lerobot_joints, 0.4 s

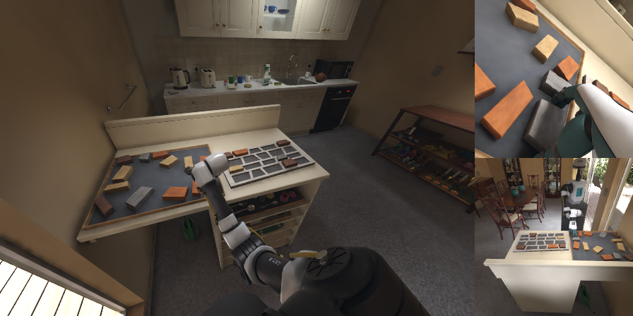R joints 28 5 97 -6 -88 17, 561 -290 911, 0 1 -100, 94 -33 0, 84, tips 15 -3 124, 24 97 126, 6 95 125, -10 40 66, -21 39 60. Torso joints 348. Base. Head -38 36. Camera 78 -57 1463, 62 -50 -61, -61 -79 2
{"j1.pos": 28.3, "j2.pos": 4.9, "j3.pos": 97.0, "j4.pos": -6.2, "j5.pos": -87.9, "j6.pos": 16.8, "grip.pos": 87, "thumb_x.pos": 14.7, "thumb_y.pos": -3.0, "thumb_z.pos": 124.4, "index_x.pos": 24.1, "index_y.pos": 96.6, "index_z.pos": 125.6, "middle_x.pos": 6.4, "middle_y.pos": 95.3, "middle_z.pos": 125.2, "ring_x.pos": -9.5, "ring_y.pos": 39.8, "ring_z.pos": 66.2, "little_x.pos": -21.3, "little_y.pos": 38.9, "little_z.pos": 59.5, "t1.pos": 348.4, "forward.pos": 0.0, "left.pos": 0.0, "turn_left.pos": 0.0, "pan.pos": -37.8, "tilt.pos": 35.9}

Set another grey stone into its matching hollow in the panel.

{"j1.pos": 28.4, "j2.pos": 4.9, "j3.pos": 96.8, "j4.pos": -6.1, "j5.pos": -88.0, "j6.pos": 16.8, "grip.pos": 64, "thumb_x.pos": 14.7, "thumb_y.pos": 9.0, "thumb_z.pos": 124.4, "index_x.pos": 24.1, "index_y.pos": 85.6, "index_z.pos": 125.6, "middle_x.pos": 6.4, "middle_y.pos": 83.3, "middle_z.pos": 125.2, "ring_x.pos": -9.6, "ring_y.pos": 39.8, "ring_z.pos": 66.3, "little_x.pos": -20.7, "little_y.pos": 38.9, "little_z.pos": 59.0, "t1.pos": 348.4, "forward.pos": 0.1, "left.pos": -0.2, "turn_left.pos": 0.0, "pan.pos": -37.7, "tilt.pos": 35.9}
